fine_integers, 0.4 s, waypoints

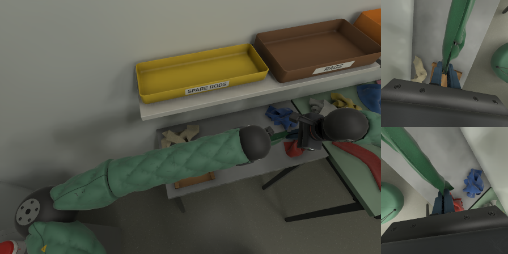R 653 -199 163, 38 6 -92, 85 -41 33, 2. L 653 21 162, 36 -7 -93, -93 -3 -36, 13. Base. Camera 417 211 748, 52 -9 -85, -21 -98 -3
65291,-19943,16318,24492,16054,5413,233,65291,2060,16204,-20698,20288,-4624,1277,0,0,0

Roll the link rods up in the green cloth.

65221,-19952,20867,24481,16055,5413,145,65332,2062,20838,-20688,20276,-4613,693,-8,0,-1
